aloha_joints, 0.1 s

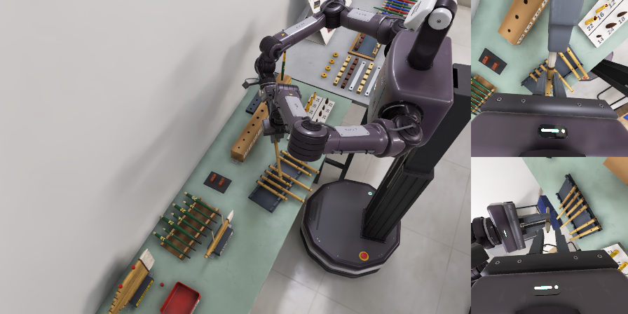R joints 78 31 -90 80 -55 43 121, 477 31 1024, -35 77 -54, 25 -47 -84, 22. L joints 110 31 -120 110 -61 8 101, 449 101 988, 4 -8 -100, -91 -40 0, 12. Torso joints 800. Base. Camera 331 986 2220, 17 -52 -84, -96 -27 -3
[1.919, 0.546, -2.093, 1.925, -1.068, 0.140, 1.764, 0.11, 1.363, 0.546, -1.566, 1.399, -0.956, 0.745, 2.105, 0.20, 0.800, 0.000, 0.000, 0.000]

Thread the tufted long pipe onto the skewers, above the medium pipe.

[1.943, 0.560, -2.141, 1.867, -1.124, 0.191, 1.611, 0.00, 1.446, 0.582, -1.616, 1.355, -1.047, 0.778, 2.046, 0.20, 0.800, 0.000, 0.000, 0.000]
